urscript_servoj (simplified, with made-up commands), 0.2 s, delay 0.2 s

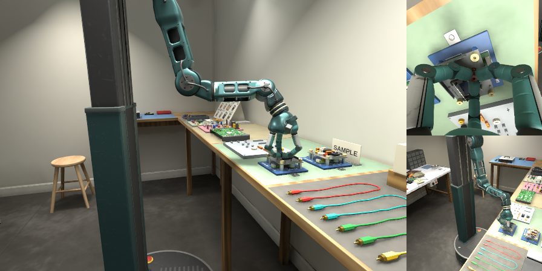R joints 9 7 84 -23 -58 -142, 466 -101 31, 0 1 -100, -75 66 1, 7, tips 0 -12 135, 10 6 135, -10 6 135. Torso joints 826. Base. Camera 154 -867 277, 5 98 -20, 100 -6 -2
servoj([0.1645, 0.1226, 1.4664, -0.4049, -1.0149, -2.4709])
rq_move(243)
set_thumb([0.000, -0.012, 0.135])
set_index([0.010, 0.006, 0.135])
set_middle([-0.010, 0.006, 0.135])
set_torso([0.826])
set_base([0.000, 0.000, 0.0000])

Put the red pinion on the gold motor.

servoj([0.1617, 0.1186, 1.4396, -0.4230, -0.9782, -2.4480])
rq_move(255)
set_thumb([0.000, -0.008, 0.133])
set_index([0.002, 0.002, 0.130])
set_middle([-0.003, 0.002, 0.130])
set_base([0.000, 0.000, -0.0003])
